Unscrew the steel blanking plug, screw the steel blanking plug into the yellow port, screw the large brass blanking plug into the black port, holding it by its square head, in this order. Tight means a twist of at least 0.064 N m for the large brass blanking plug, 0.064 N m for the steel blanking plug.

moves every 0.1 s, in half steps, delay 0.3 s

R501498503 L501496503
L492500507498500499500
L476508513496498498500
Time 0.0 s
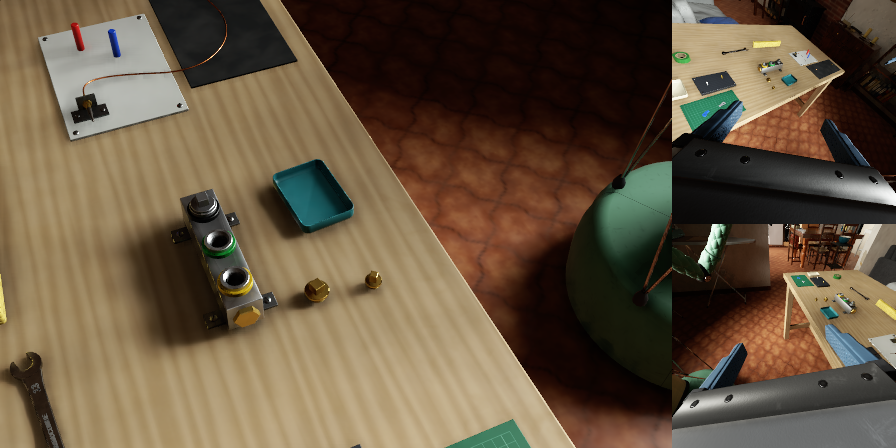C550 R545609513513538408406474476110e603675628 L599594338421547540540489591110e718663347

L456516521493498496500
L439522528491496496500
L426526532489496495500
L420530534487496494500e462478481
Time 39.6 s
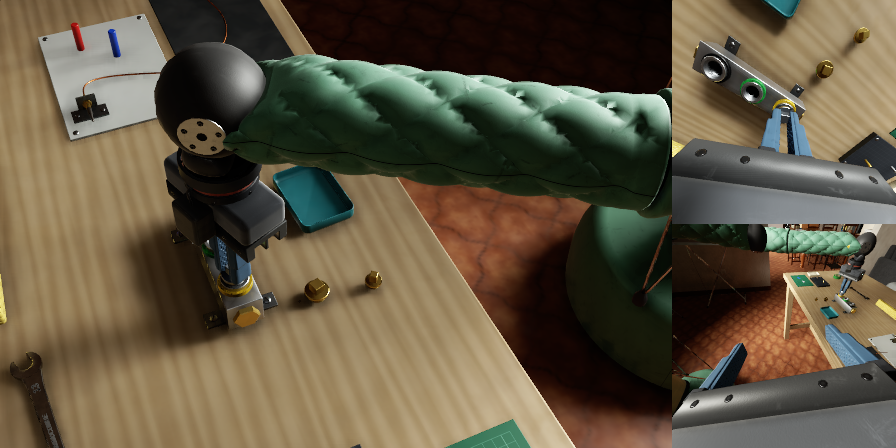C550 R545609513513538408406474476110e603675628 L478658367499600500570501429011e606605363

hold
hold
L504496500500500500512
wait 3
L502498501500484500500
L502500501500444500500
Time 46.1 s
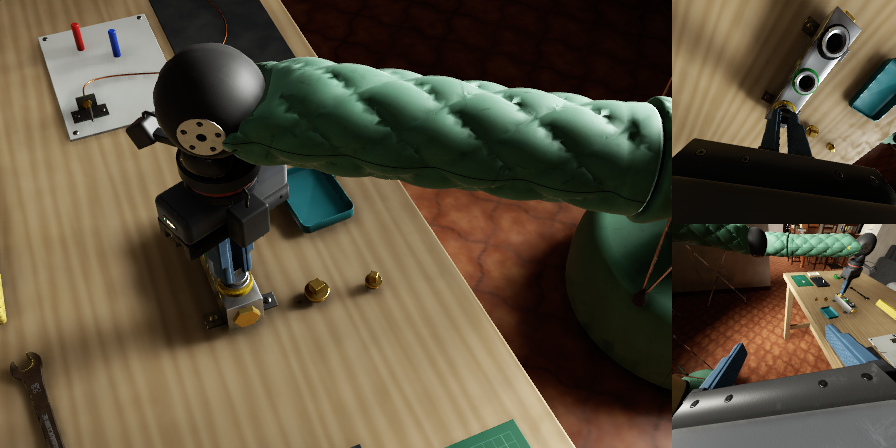C550 R545609513513538408406474476110e603675628 L478658367500600500580500560011e606609365

L504498500500602500500
L504498500500602500500
L504498500500598500512
L503498499500560500500
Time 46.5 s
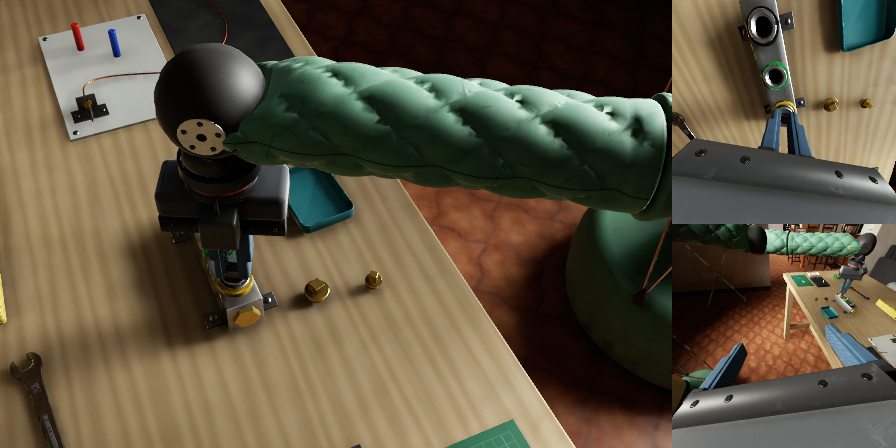C550 R545609513513538408406474476110e603675628 L478659367500600500599500486011e606607364

L503498499500520500500
hold
hold
hold
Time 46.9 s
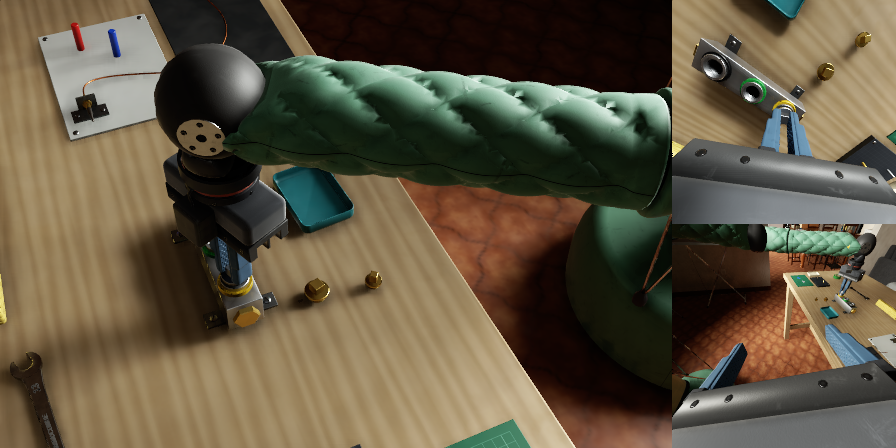C550 R545609513513538408406474476110e603675628 L478659367500600500571500430011e606605363

hold
hold
L504494502500492500500
L504494502500456500500
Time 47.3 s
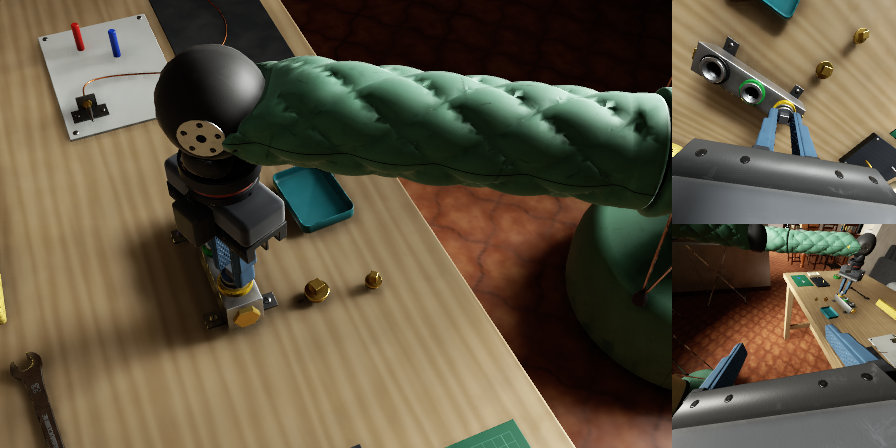C550 R545609513513538408406474476110e603675628 L478659367500600500570500429023e606605363

L502496501500418500500
L502498501500402500500e482516527
L502498501500398500500
L504498500500396500500
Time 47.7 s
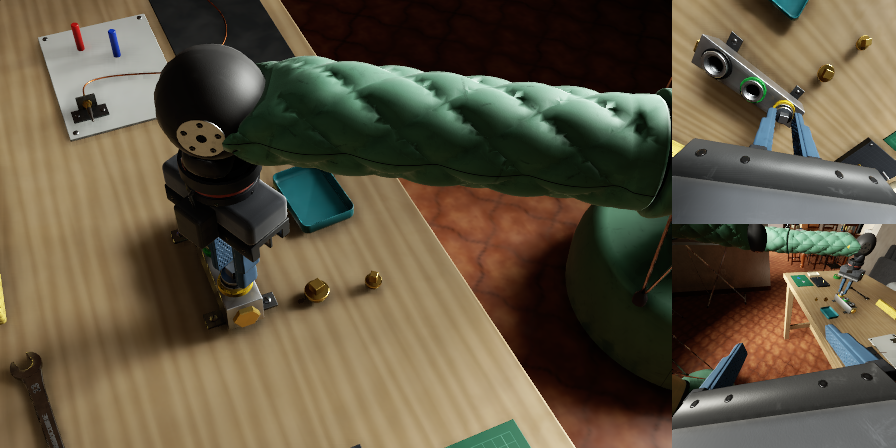C550 R545609513513538408406474476110e603675628 L478658367500600500580500440023e606605363

L503496499499398502500
L503496499500398500500
L502496501500398500500
L502498501500398500500e482516527
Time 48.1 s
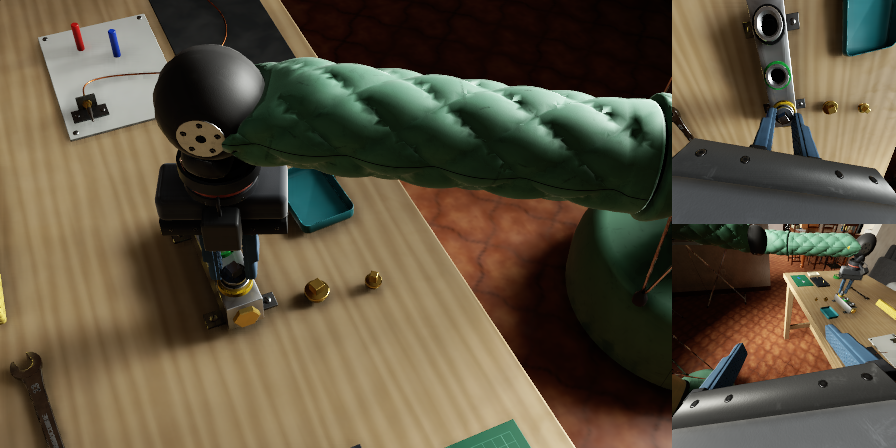C550 R545609513513538408406474476110e603675628 L478659367500600500599500512023e606608364

L504498502500398500500
L504498502500398500500
L502496501500396500500
L502498501500398500500
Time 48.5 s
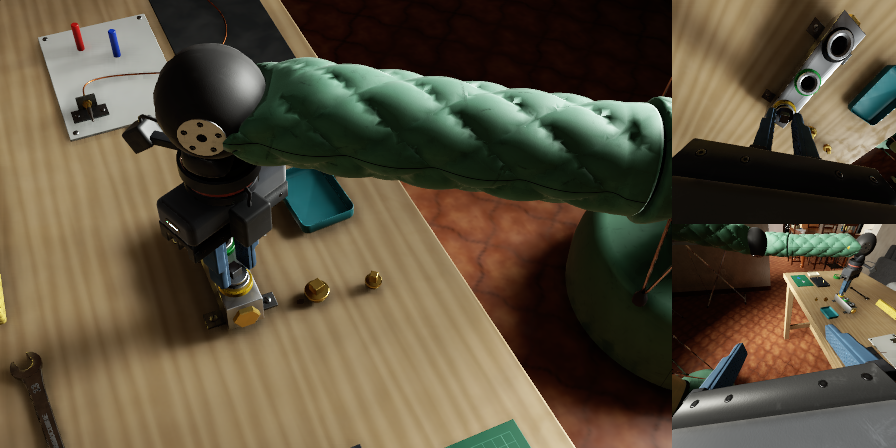C550 R545609513513538408406474476110e603675628 L478658367500600500561500579023e606610365

L502496501500398500500e480516530
L504496500498396499500
L504498500498396499500
L502496501499398502500
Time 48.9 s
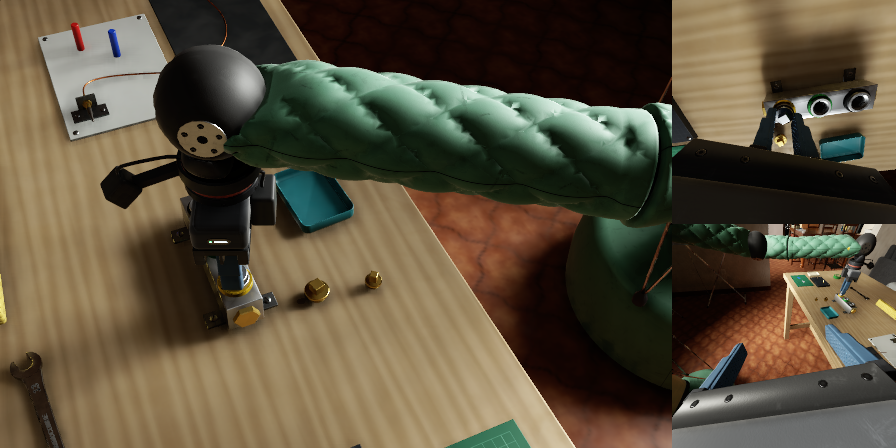C550 R545609513513538408406474476110e602675628 L478659367500600500489500599023e606613366

L502498501500396500500
L503498499500396500500
L504498502500398500500
L504498502500398500500e482514531
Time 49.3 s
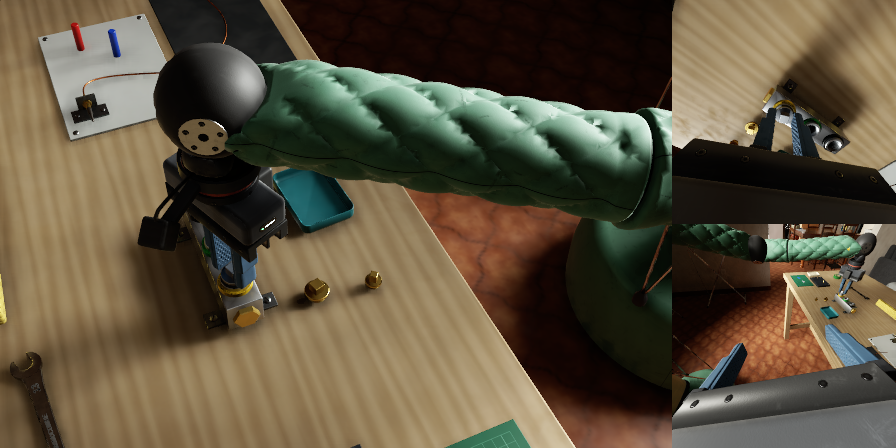C550 R545609513513538408406474476110e602675628 L478658367500600500422500562023e605616368

L502496501500396500500
L503498499500398500500
L503496499500404500500
L502496501500442500500
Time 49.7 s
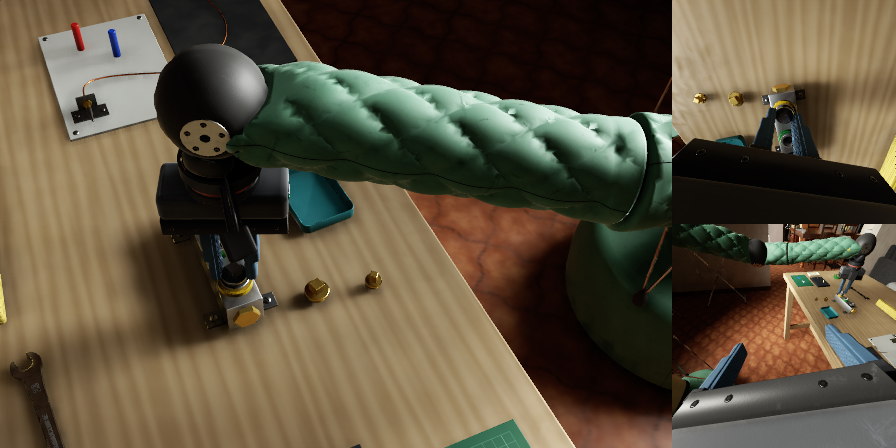C550 R545609513513538408406474476110e602675628 L478659367500600500401500488023e605620371

L502496501500478500500
L504498500
L504498500500500500477
hold
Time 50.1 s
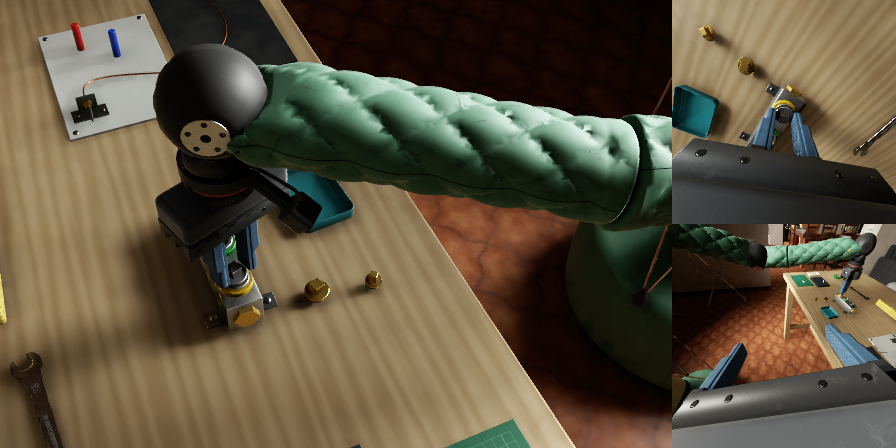C550 R545609513513538408406474476110e603675628 L478658367500600500428500431023e604622373

hold
L502496501500502500500
hold
hold
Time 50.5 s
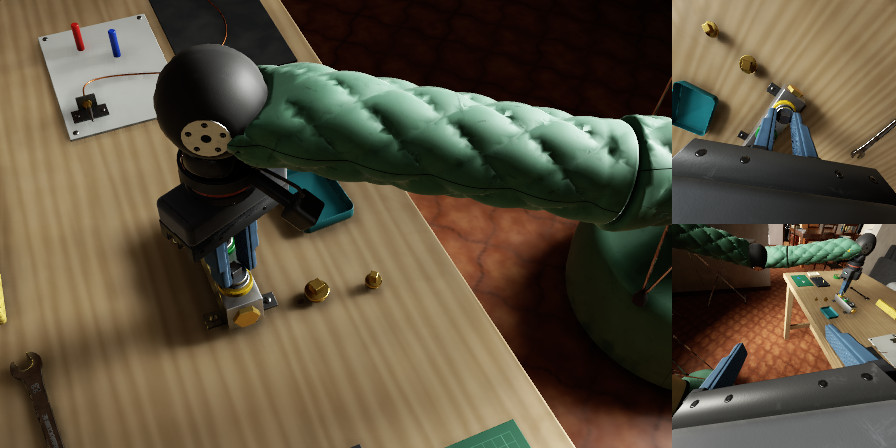C550 R545609513513538408406474476110e603675628 L478659367500600500429500430012e604623373

L504496502500544500500
L504496502500586500500e489486508
L504496500500602500500
L504496502500606500500
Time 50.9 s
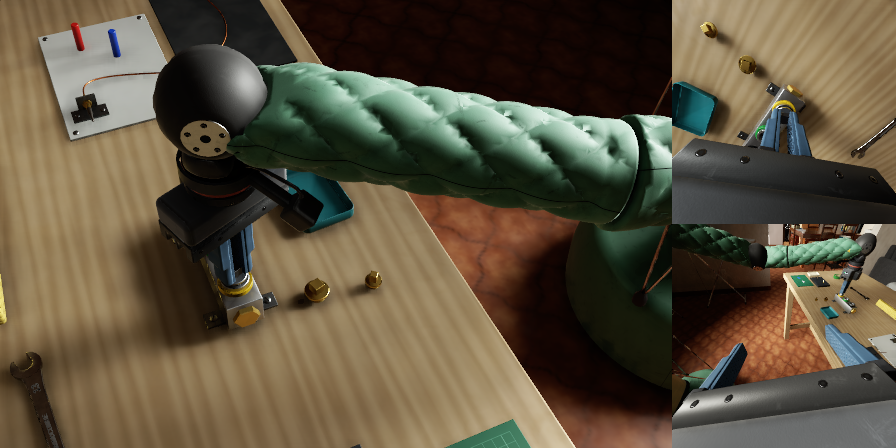C550 R545609513513538408406474476110e603675628 L478659367500600500429500430011e604622373

L504496502500606500500
L504496502500604500500
L504496502500604500500
L504496502500602500500
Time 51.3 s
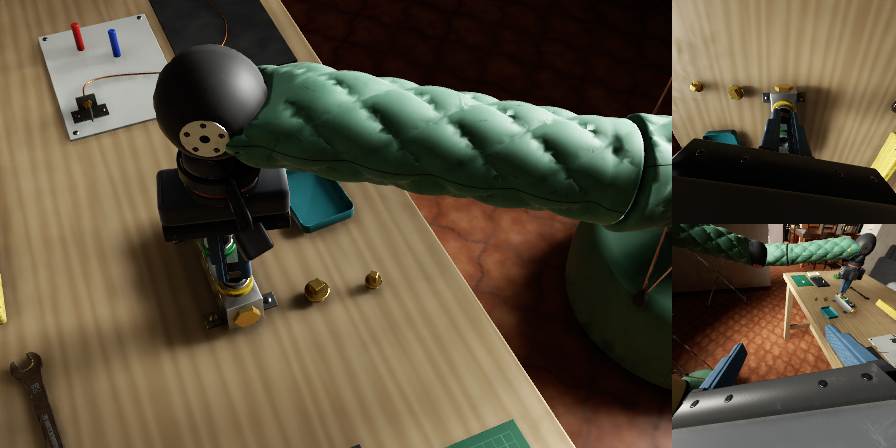C550 R545609513513538408406474476110e603675628 L478659367500600500401500484011e605620371

L504496502500602500500e485486513
L504496502500604500500
L504496502500604500500
L504496500500606500500
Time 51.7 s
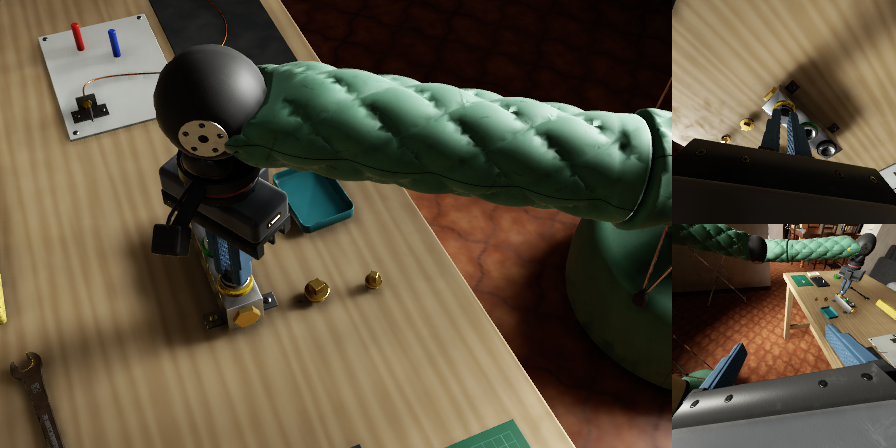C550 R545609513513538408406474476110e603675628 L478659367500600500419500559011e605616368

L504496500500606500500
L504496500500602500500
L504496502500604500500e484490514
L504496502500606500500
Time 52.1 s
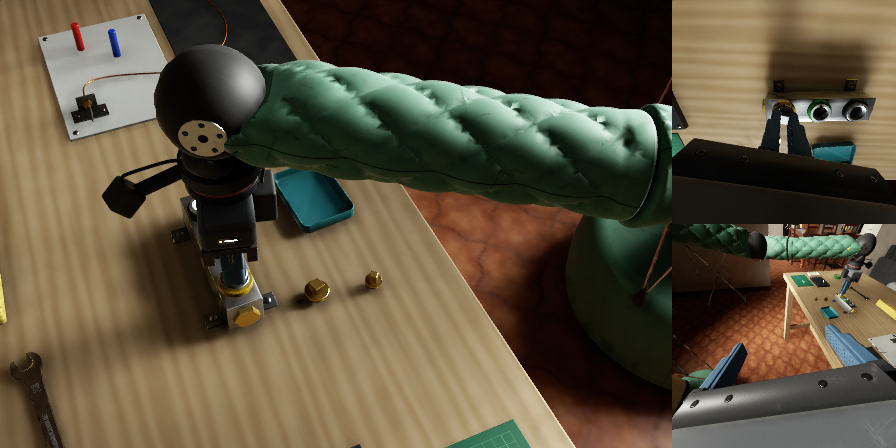C550 R545609513513538408406474476110e603674628 L478659367500600500494500600011e606613366

L504496502500606500500
L504496500500604500500
L504496500500602500500
L504496500498604499500
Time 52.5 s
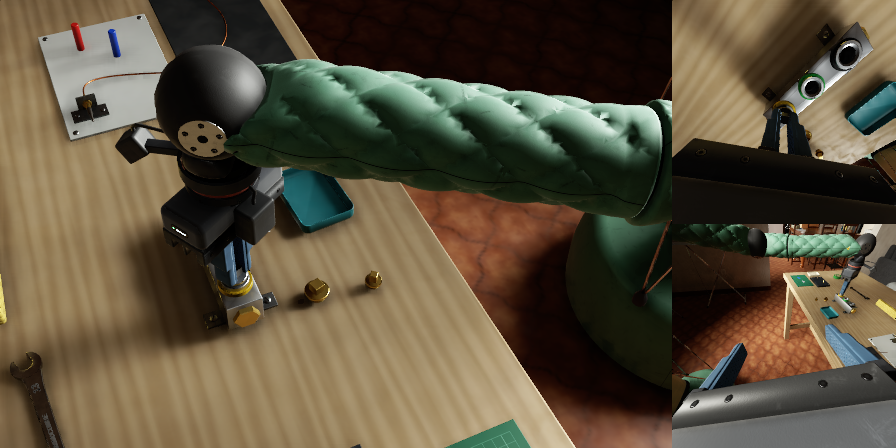C550 R545609513513538408406474476110e603675628 L478659367500600500566500575011e606610365

L504496500500604500500e482496518
L504496500500604500500
L504496500498604499500
L504496500500594500512
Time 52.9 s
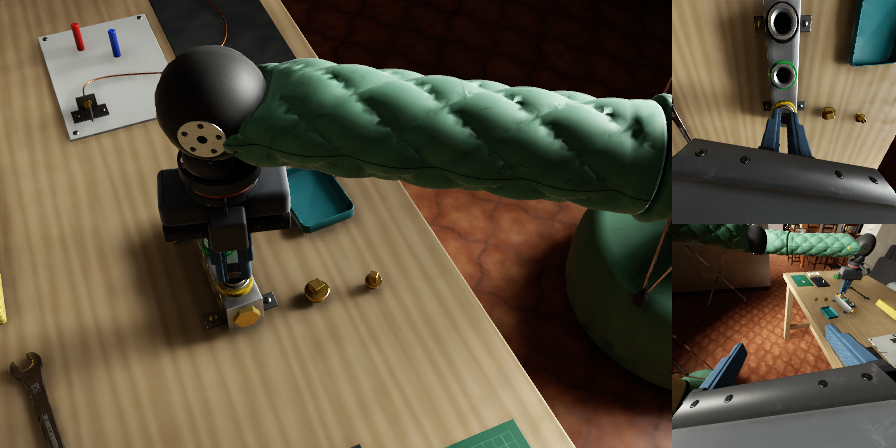C550 R545609513513538408406474476110e603675628 L478659367500600500600500506011e606607363

L503496499500560500500
hold
hold
L502496501500494500500
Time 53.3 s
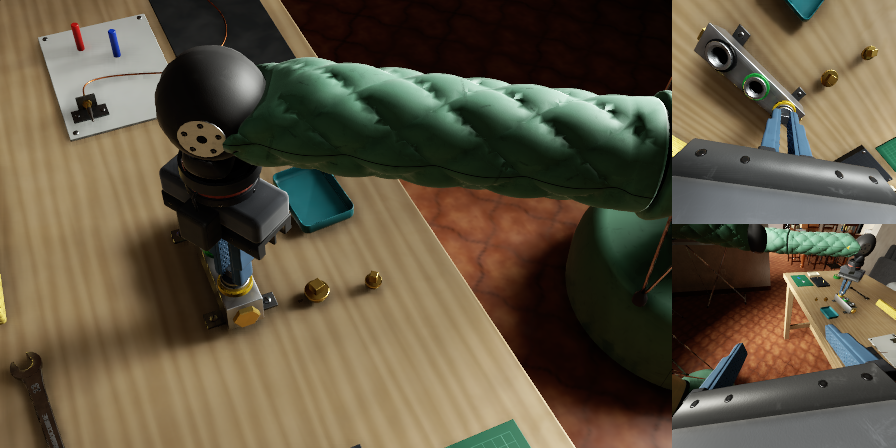C550 R545609513513538408406474476110e603675628 L478659367500600500582500443011e606605363

L502498501500458500500
L504498502500418500500
L504496502500400500500
L502496501500396500500
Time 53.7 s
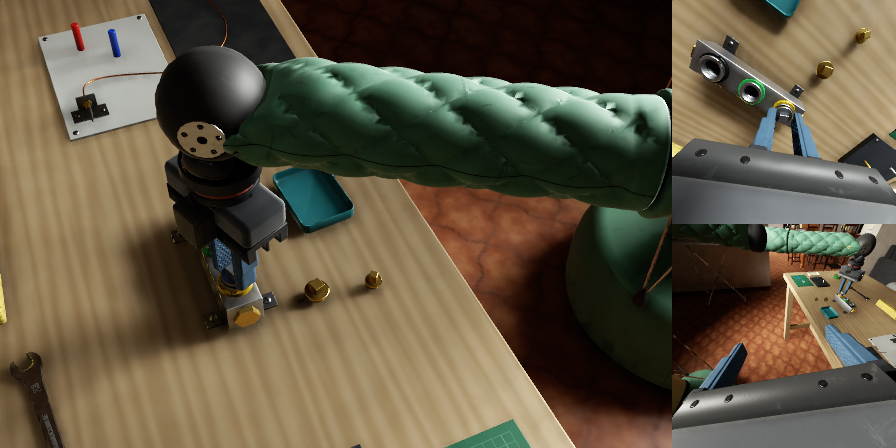C550 R545609513513538408406474476110e603675628 L478659367500600500571500429023e606605363

L502498501500398500500e481518529
L504498500500396500500
L504498500500396500500
L503494499499396502500
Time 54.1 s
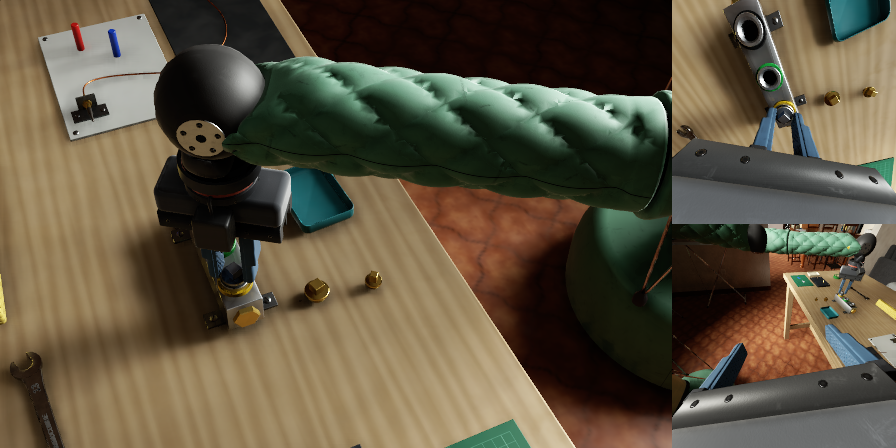C550 R545609513513538408406474476110e603675628 L478659367500600500600500491023e606606364

L502498501499396502500
L502498501500396500500
L504496502500398500500
L504496502500398500500e482514527
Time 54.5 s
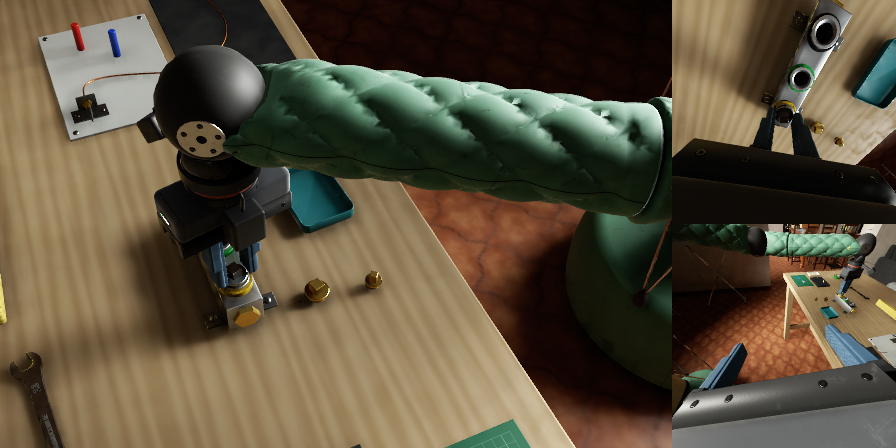C550 R545609513513538408406474476110e602675628 L478659367500600500576500565023e606609365

L502496501500396500500
L502498501500396500500
L503498499500396500500
L504498500500398500500e484516528
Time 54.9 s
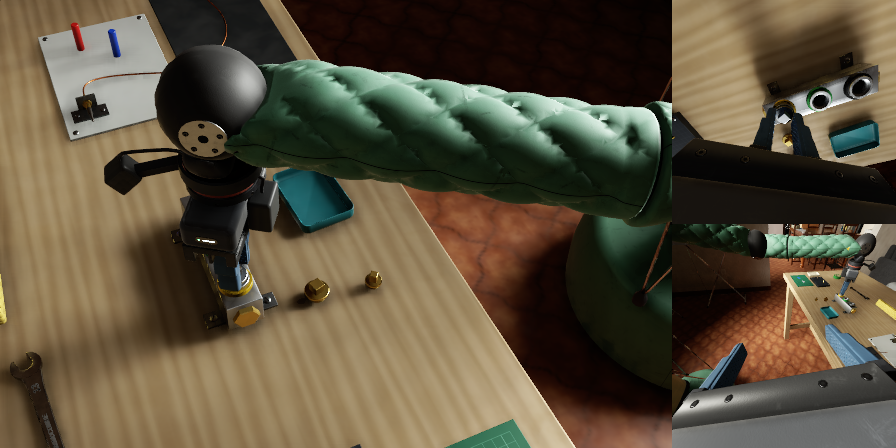C550 R545609513513538408406474476110e602675628 L478659367500600500508500600023e606612366

L504496500500400500500
L502498501500396500500
L502498501498398499500
L502498501500398500500
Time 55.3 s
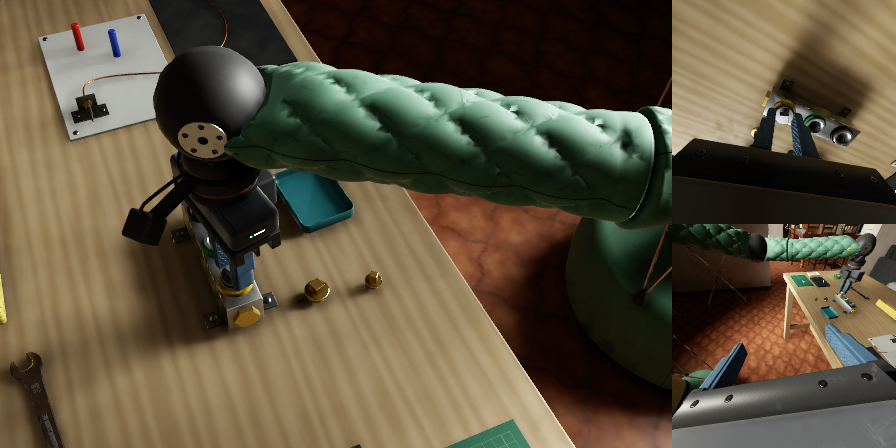C550 R545609513513538408406474476110e603675628 L478659367500600500435500576023e605615368

L502496501499396502500
L503496499500396500500e482514531
L504496500500398500500
L504498502500406500500
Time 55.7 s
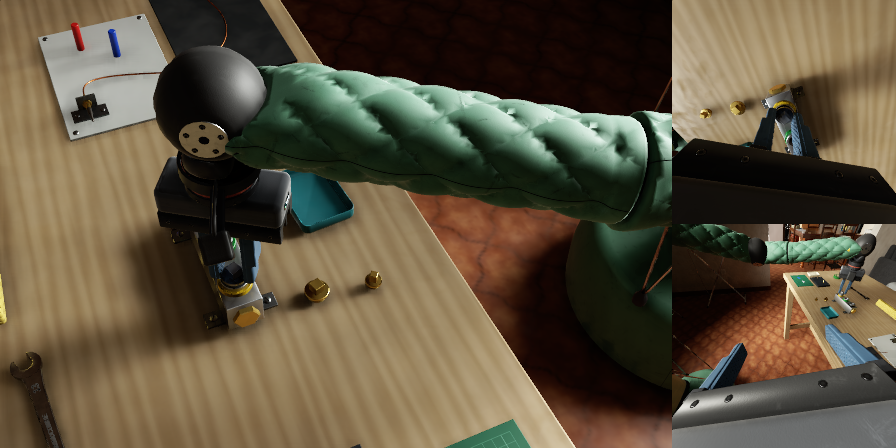C550 R545609513513538408406474476110e603675628 L478659367500600500400500508023e605619370

L502496501500440500500
L502498501500478500500
hold
L503496499500502500477
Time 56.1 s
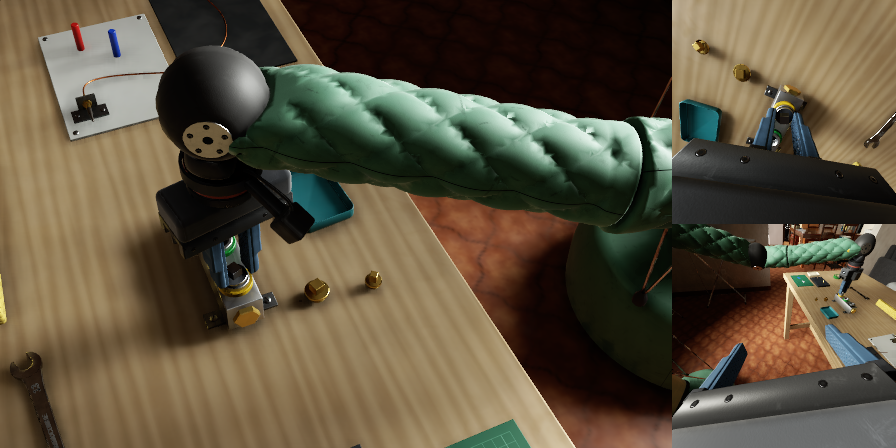C550 R545609513513538408406474476110e602675628 L479659367500600500417500444023e605623372

L503496499
hold
hold
hold
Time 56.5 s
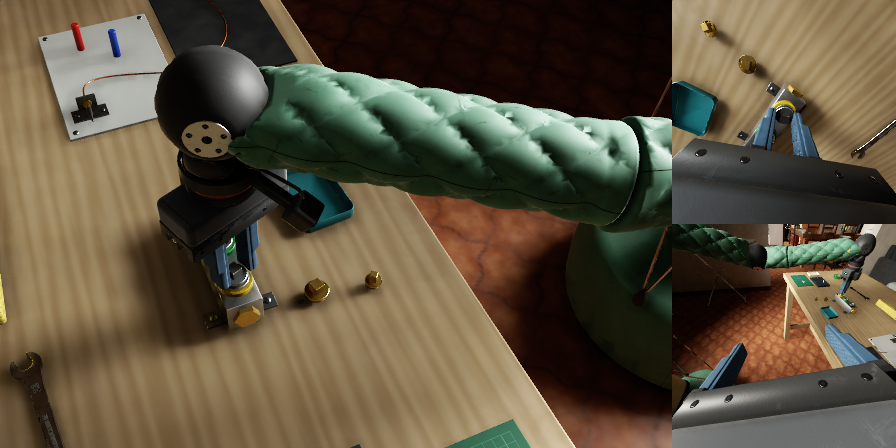C550 R545609513513538408406474476110e602675628 L478659367500600500429500430023e604623373

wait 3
L504498502
hold
hold
L504498502500542500500
L504498502500586500500
L504498502500602500500
L504498502500604500500e485482508
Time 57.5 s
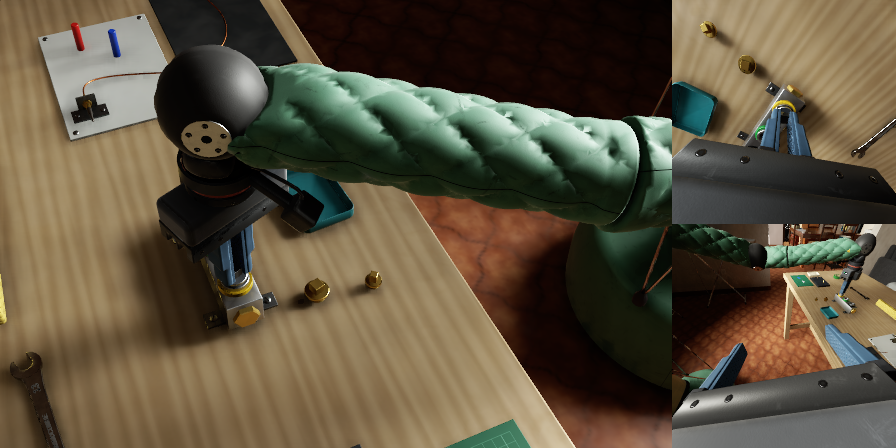C550 R545609513513538408406474476110e602675628 L478659367500600500428500430011e604623373

L504498502500604500500
L504498502500604500500
L504498502500606500500
L502498501500604500500
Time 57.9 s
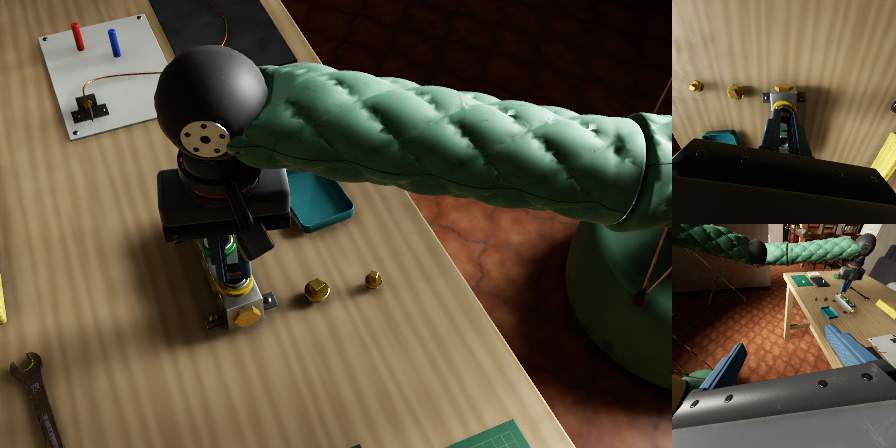C550 R545609513513538408406474476110e603675628 L478659367500600500401500483011e605619370

L502498501500602500500
L502498501500604500500e484488514
L504498502500602500500
L504498502500602500500
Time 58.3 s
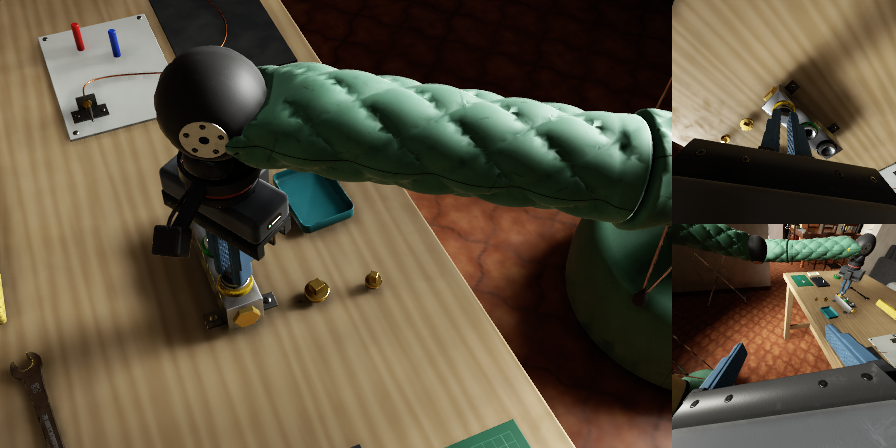C550 R545609513513538408406474476110e603675628 L478659367500600500425500566011e605616368

L504498502500604500500
L504498502500602500500
L502498501500602500500
L502498501500604500500
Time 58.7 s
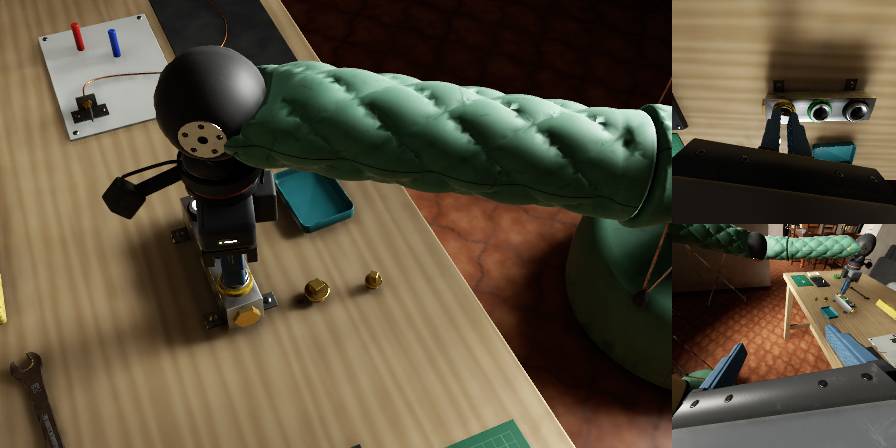C550 R545609513513538408406474476110e602675628 L478659367500600500484500599011e605613366

L502498501500604500500
L504498502500604500500e485498517
L504498502500604500500
L504498502500602500500
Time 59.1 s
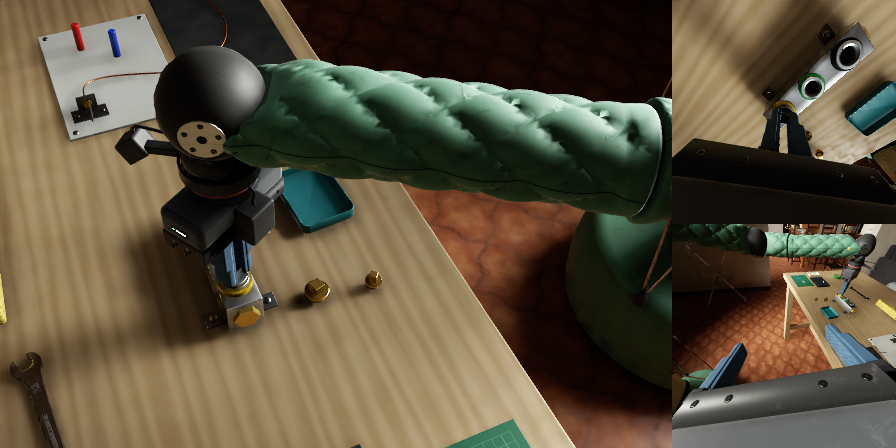C550 R545609513513538408406474476110e603675628 L478659367500600500566500575011e606609365

L504498502500604500500
L504498502500602500500
L504498502500602500500
L504498502500594500512
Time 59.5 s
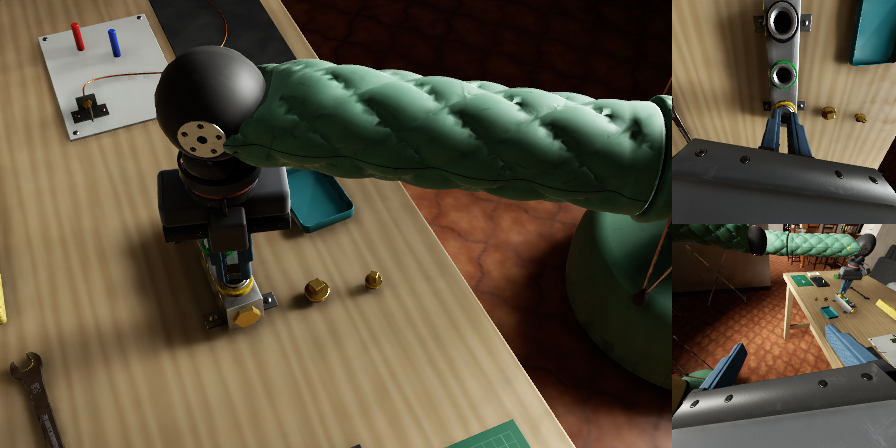C550 R545609513513538408406474476110e603675628 L478659367500600500599500516011e606608364

L504498502500560500500
L502496501500520500500
hold
L502496501500492500500
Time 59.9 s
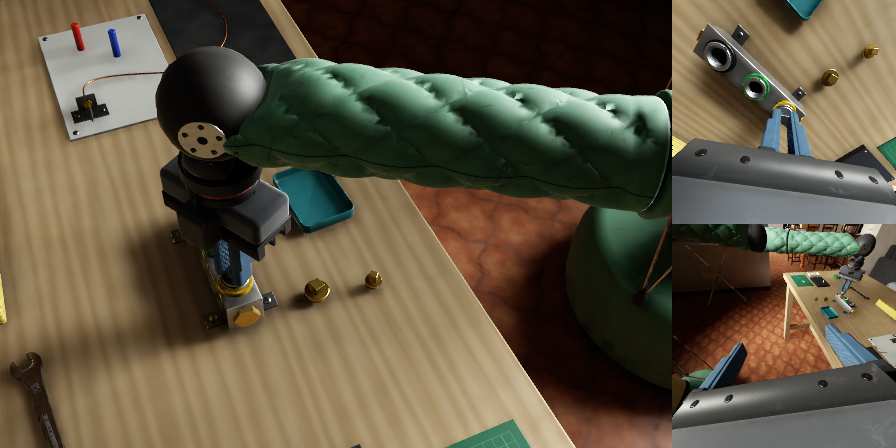C550 R545609513513538408406474476110e603675628 L478659367499600500576500435019e606605363

L503496499500456500500
L503496499500418500500
L504496500500400500500e483518525
L504498502500398500500
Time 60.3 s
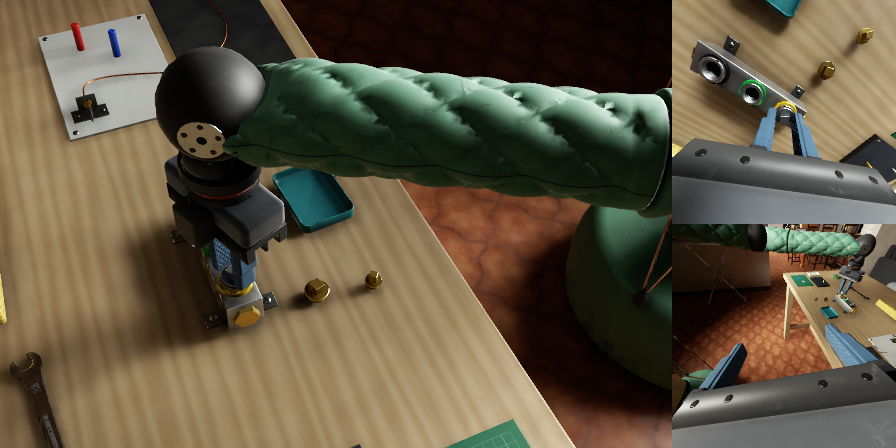C550 R545609513513538408406474476110e603675628 L478659367500600500571500430023e606605363

L502500501500398500500
L503496499500396500500
L504496500500398500500
L502496501500396500500
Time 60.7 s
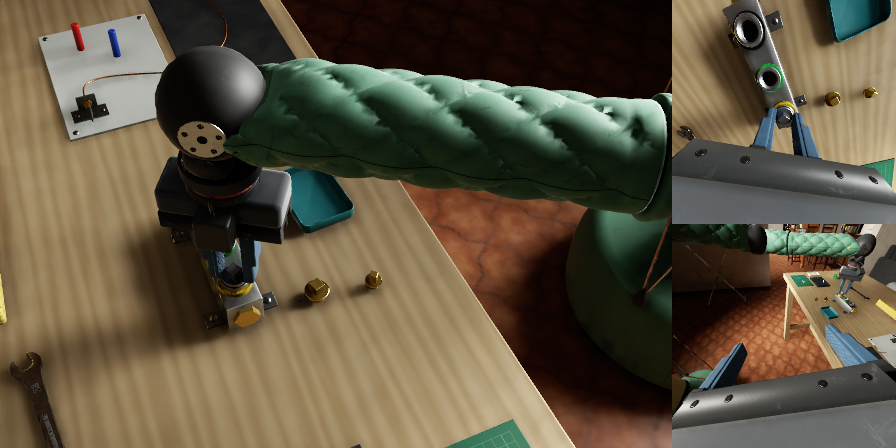C550 R545609513513538408406474476110e603675628 L478659367500600500598500482023e606608364

L502498501500398500500
L504498502500396500500
L504498502499396502500e486518524
L502496501499398502500
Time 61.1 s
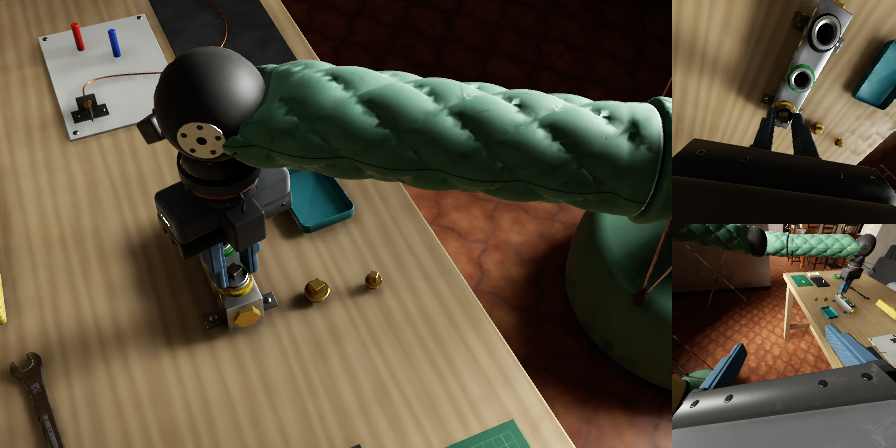C550 R545609513513538408406474476110e603675628 L478659367500600500576500565023e606609365

L502498501500398500500
L502496501500398500500
L503498499500398500500
L503496499500398500500e480516530
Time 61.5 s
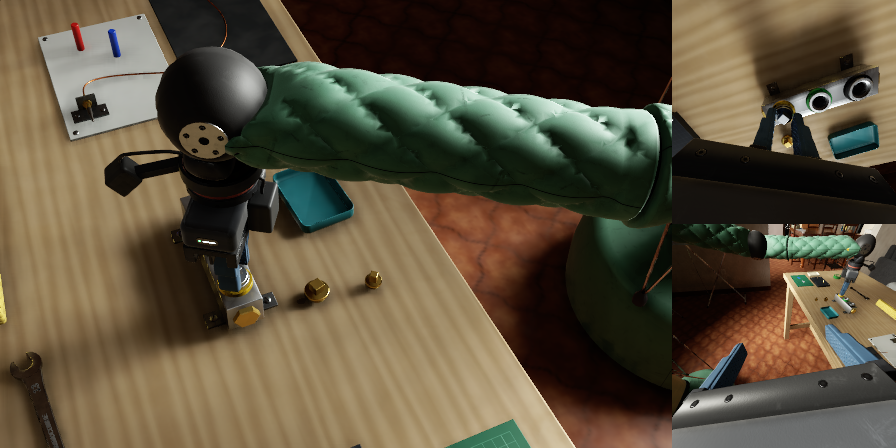C550 R545609513513538408406474476110e603675628 L478659367500600500508500600023e606613366

L504496500500396500500
L504498502500398500500
L502498501500396500500
L502498501500398500500
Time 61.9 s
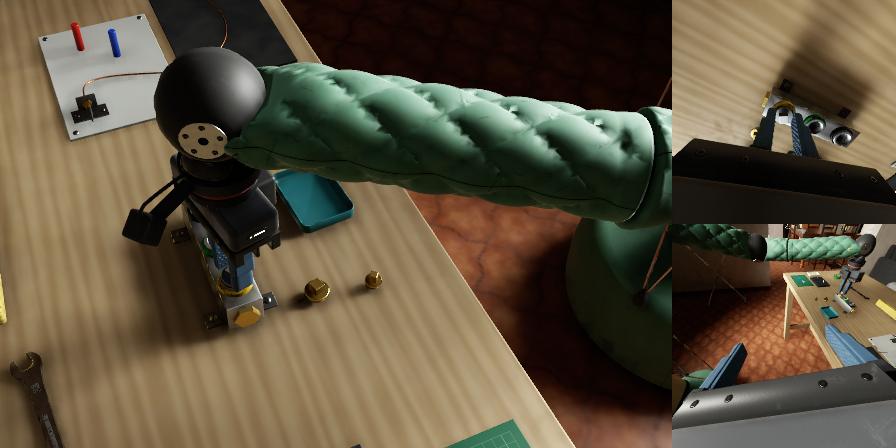C550 R545609513513538408406474476110e603675628 L478659367500600500442500582023e605616368

L503496499500396500500
L503496499500396500500
L504498500500398500500e481516533
L504498502500402500500
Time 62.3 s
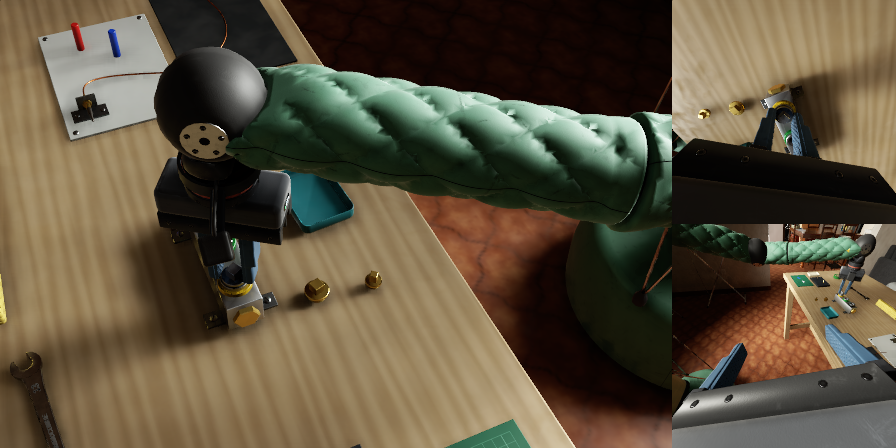C550 R545609513513538408406474476110e602675628 L478659367500600500402500518023e605619370

L503498504500440500500
L502496501500480500500
hold
L503496499500500500477
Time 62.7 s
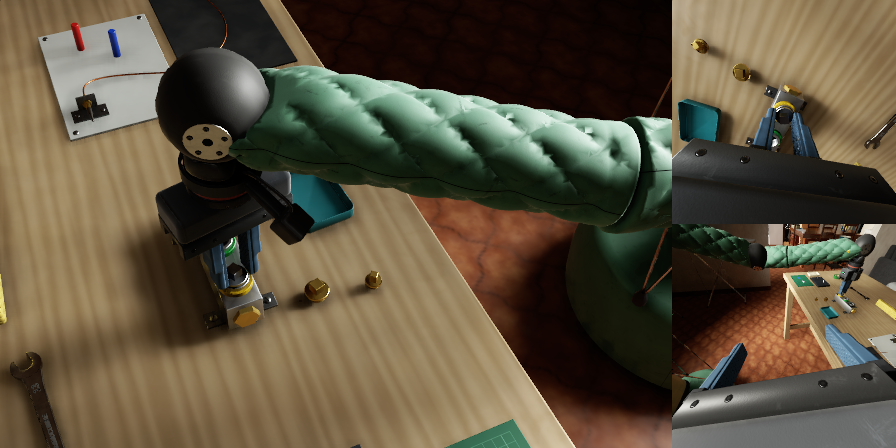C550 R545609513513538408406474476110e603674628 L478659367500600500423500436023e604623373

hold
hold
L504498500
hold
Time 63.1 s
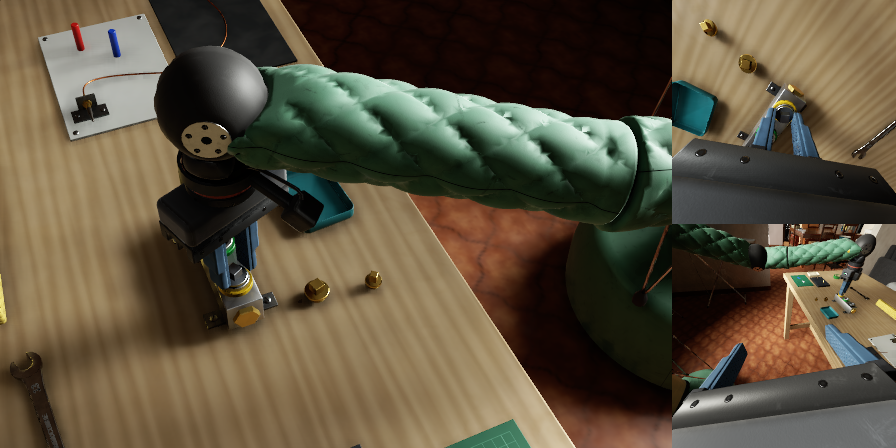C550 R545609513513538408406474476110e603674628 L478659367500600500429500430021e604623373

hold
L504498500500546500500
L504498500500592500500
L504498500500608500500
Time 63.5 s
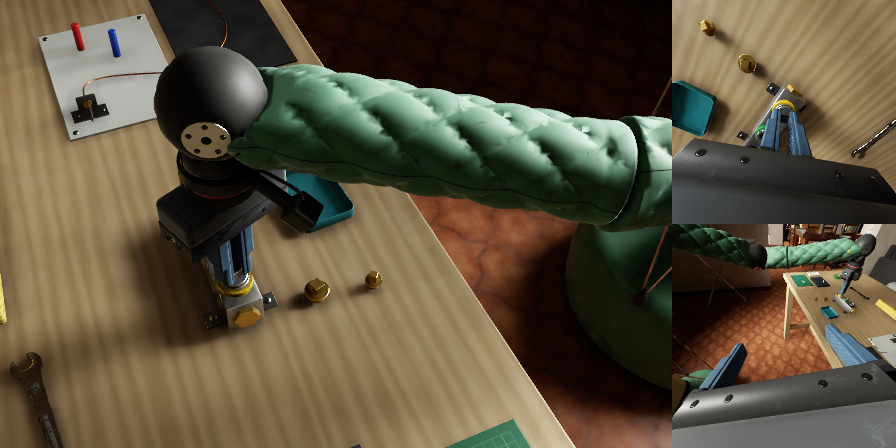C550 R545609513513538408406474476110e603674628 L478659367500600500429500430011e604623373

L503498499498608499500
L503498499498610499500
L503498499500608500500
L503498499500608500500e487484509
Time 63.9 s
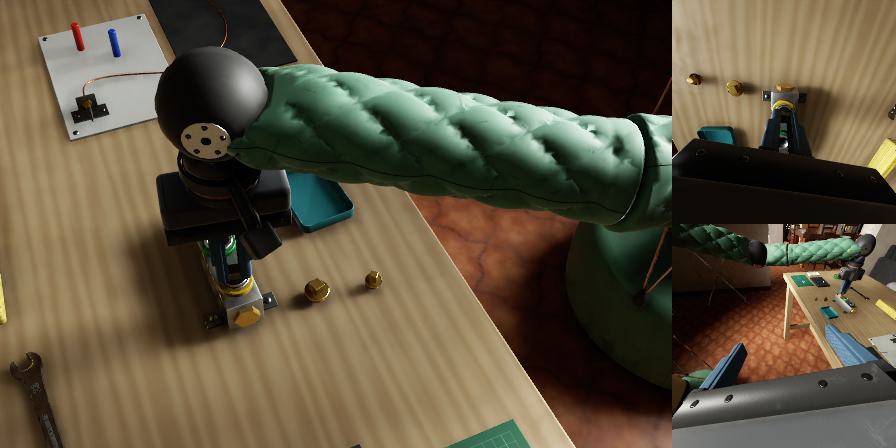C550 R545609513513538408406474476110e603674628 L478659367500600500403500476011e605620371

L503498499500610500500
L501498498500608500500
L500498500500608500500
L500498500499610502500
